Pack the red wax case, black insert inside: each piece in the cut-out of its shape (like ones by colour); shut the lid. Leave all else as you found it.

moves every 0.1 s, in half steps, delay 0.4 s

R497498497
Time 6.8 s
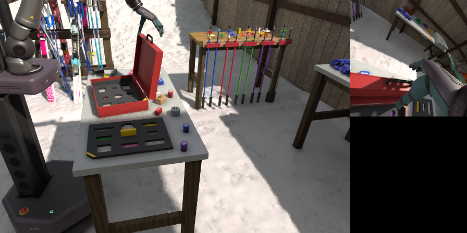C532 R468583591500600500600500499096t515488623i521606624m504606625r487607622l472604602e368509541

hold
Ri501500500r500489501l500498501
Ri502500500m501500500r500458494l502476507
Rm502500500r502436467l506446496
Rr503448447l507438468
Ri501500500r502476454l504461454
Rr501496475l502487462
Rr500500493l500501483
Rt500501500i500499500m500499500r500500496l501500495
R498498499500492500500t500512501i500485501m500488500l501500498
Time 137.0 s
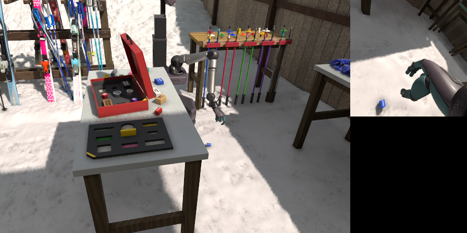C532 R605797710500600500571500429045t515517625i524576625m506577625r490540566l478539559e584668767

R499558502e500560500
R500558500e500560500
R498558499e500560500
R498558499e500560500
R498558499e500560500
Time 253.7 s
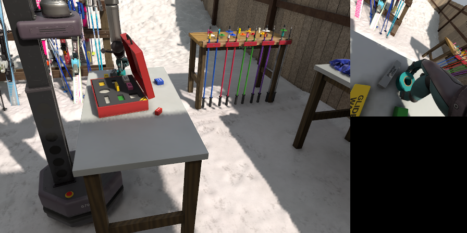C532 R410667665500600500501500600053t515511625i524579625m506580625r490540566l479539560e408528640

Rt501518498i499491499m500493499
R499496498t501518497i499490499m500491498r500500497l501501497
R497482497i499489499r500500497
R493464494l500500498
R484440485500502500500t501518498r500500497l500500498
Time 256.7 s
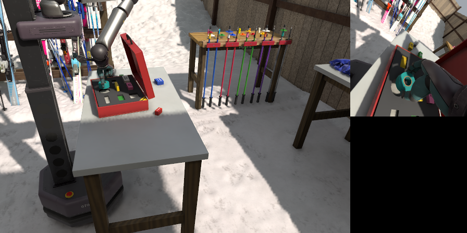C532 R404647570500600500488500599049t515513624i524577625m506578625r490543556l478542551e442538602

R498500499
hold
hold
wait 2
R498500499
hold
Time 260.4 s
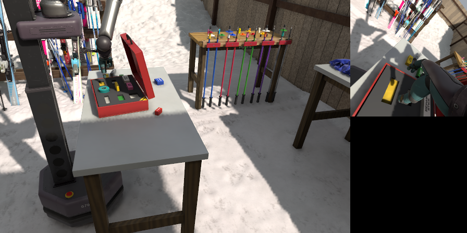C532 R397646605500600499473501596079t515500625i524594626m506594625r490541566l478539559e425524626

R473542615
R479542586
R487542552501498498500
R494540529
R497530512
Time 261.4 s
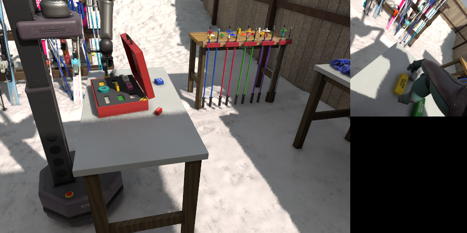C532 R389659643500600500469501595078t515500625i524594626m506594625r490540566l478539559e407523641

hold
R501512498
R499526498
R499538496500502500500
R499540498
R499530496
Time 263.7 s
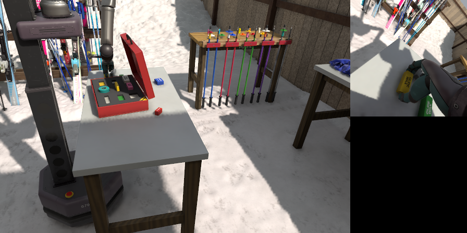C532 R389667643500600500470500596066t515505625i524586626m506586625r490540566l478539559e408532641

R499490498t501518499i499491500m500490499r500500497l501501497
R499474496i499490499m500489498r500500497
R501454488500498500500l500500498
R504436472r500500497l500500498
R509424448500494500500e510434486
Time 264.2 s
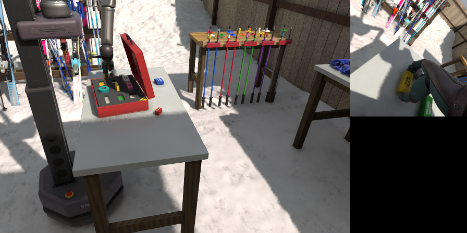C532 R389667643500600500470500596063t516507625i524585626m506585625r490540563l479539557e408532641

R513414420500492500500i500492500r500500497l500501498e519432478
R516416394500492500500e527444472
R515428375500494500500
R513446362r499501499l500501498
R511464353499496502500
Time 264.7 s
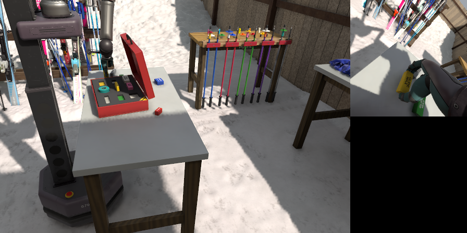C532 R390658639500600500469500595063t516506625i523584625m506584625r491540559l479540554e409524640

R509476353
R508486357r500501499e565552454
R506496377500498500500e557560454
R503506403
R502518434r500502499
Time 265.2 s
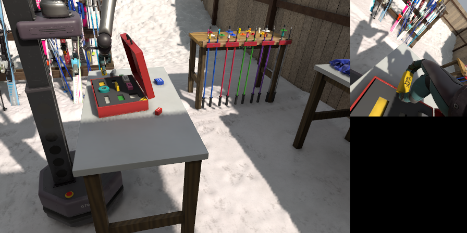C532 R393646618500600500466500594063t516506625i524584625m506584625r490541557l478541551e416518633

R501530461
R500530479
R498522491
hold
hold
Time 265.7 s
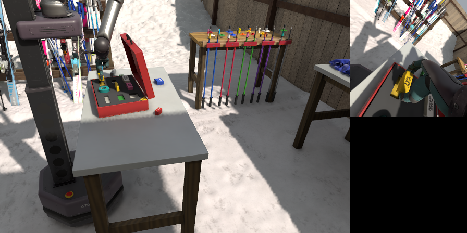C532 R394646596500600501464499593063t516506625i524584625m506584625r490542556l478541551e427528625

hold
hold
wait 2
R501506498
R501516498498502499500
R501522498
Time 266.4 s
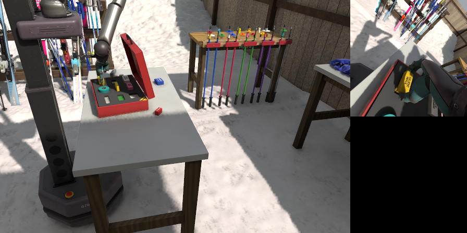C532 R394650594500600500464500593063t516506625i524584625m506584625r490543556l478541551e428533623

R499524498
R499518498500500500500
hold
hold
hold
hold
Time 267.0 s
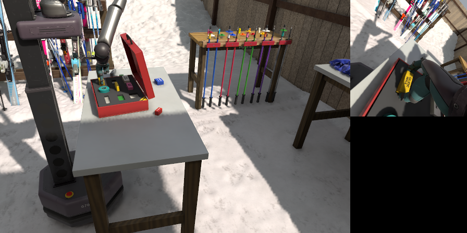C532 R394653594500600499465501594063t516506625i524584625m506584625r490543556l478541551e429535623

Rt500514499i499494499m500493499
R501498498t500505500i500498500m500498500
R501496498t500499500i500501500m500501500
R501492498t500497500i500503500m500503500
R499482498t500495500i500505500m500505500
R500472500t500495500i500507500m500507500r500498504l500500503
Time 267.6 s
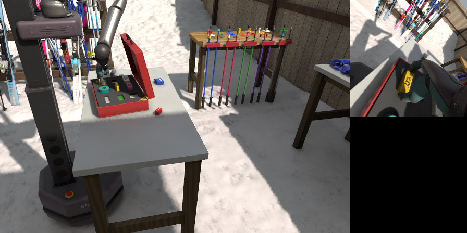C532 R394654594500600500465500594063t516506625i524584625m507584625r490543556l478541551e429537623

R503462511500506500500t500498500i500505500m500505500r500499504l500499503
R506458529500512500500i500502500m500502500r500498507l501498506
R515456563500524500500l500499504e478422519
R523454594498534499500r500500504l500500503e461404526
R530456621498544499500r500500502l500500502
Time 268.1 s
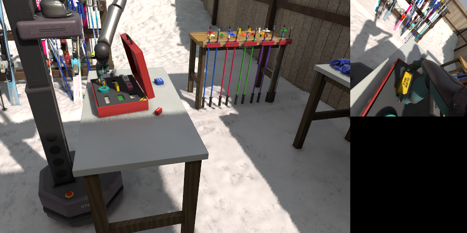C532 R394652594500600500465500594073t516501624i524590625m507590625r490543556l478541551e429535623

R533458639498550499500r500500502
R537460646498552499500
R538462650498554499500r500500502l500500501
R540462651496554499500
R544462650496554499500
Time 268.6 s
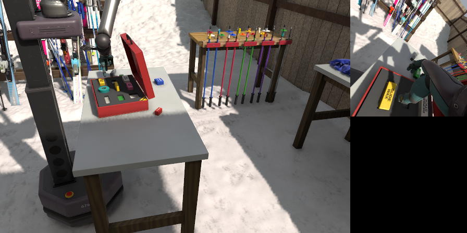C532 R398644606500600499479501598076t515501624i524592625m507592625r490541564l478540557e424520626

R554462643498554501500l501500501
R570464633498554501500
R594470615498552501500
R616476594498550501500
R637484567498548501500
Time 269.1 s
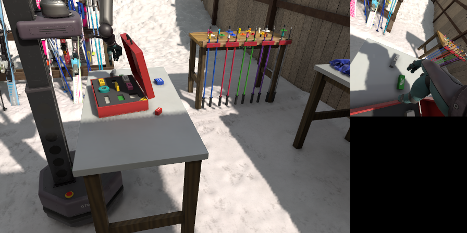C532 R407637637500600496517504598076t515501624i524592625m507592625r490541566l478540559e412501630

R650492541498546501500l500499500
R655506512498544501500
R654520486498544501500
R647536461498546501500
R638548442498546499500
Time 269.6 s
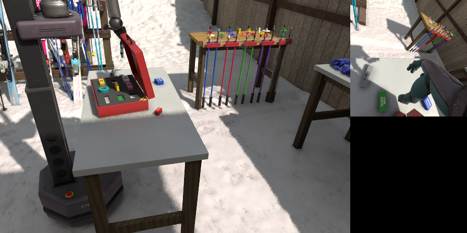C532 R426633657496600494548507587076t515501624i524592625m507592625r490541566l479540559e408492628

R625560422498546499500
R613568410498544499500e556574481
R606574401500544500500e557578475
R597578403500542500500e553582474
R584576412500536500500e550580471
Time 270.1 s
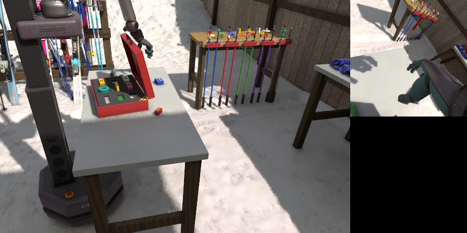C532 R452637654493600494570509571076t515501624i524592625m507592625r490541566l479539559e419498623

R567570428500528500500e540576476
R545560451500520500500
R525550470
R511534484
hold
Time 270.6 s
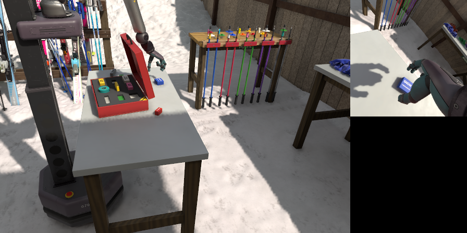C532 R473652636491599495587510547076t515501624i524592625m507592625r490541566l479539559e430512618

hold
hold
hold
hold
hold
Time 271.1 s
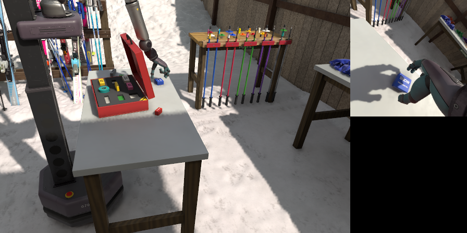C532 R478660631490599496590510541076t515501624i524592625m507592625r490541566l479539559e433521616

R499512498t500510500i500495500m500495500
R499526498500498500500
R499538498t499504500i500495500m500495500
R499540498t499503500i500495500m500495500
R499530498500498500500t500499500i500499500m500499500
R499518498t500505500i500498500m500498500r500500499
Rt500502500i500497500m500497500r500499500
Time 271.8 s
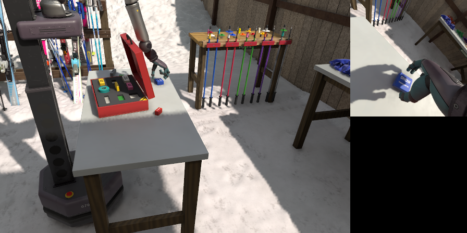C532 R478662631491599496590510542065t516508625i524588625m507588625r490541566l479539559e433523616

Rt500505500r500500499
Rt500499500i500499500m500499500r500499500
Rt500499500i500499500m500499500
Rt500504500i500495500m500495500
Rt500504500
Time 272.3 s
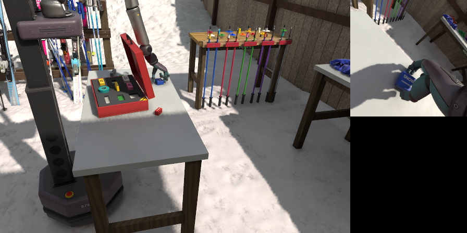C532 R478667631490599495590511543057t515512625i524583625m507583625r490540566l479539559e434528616

Rt500504500i500495500m500495500r500501500
Rt500504500i500495500m500495500
Rt500504500i500495500m500495500
Rt500504500i500495500m500495500
Ri500499499m500499499
Rt501511498i499497499m500496498r500500498l500501498
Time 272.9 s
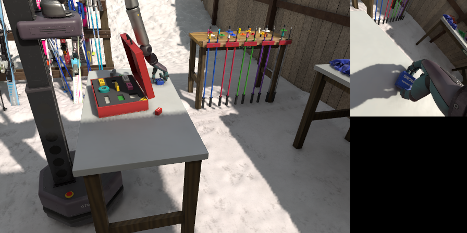C532 R478667631491599495590511543047t515515625i524578625m506578625r490540566l479539559e434529616

Rt501518497i499494499m500494498r500500497l501500497
Rt501518496i499492499m500492498
R499496498t501517497i499490499m499490498r500500497l501500497
R499482498r500500497
R502464494l500500498
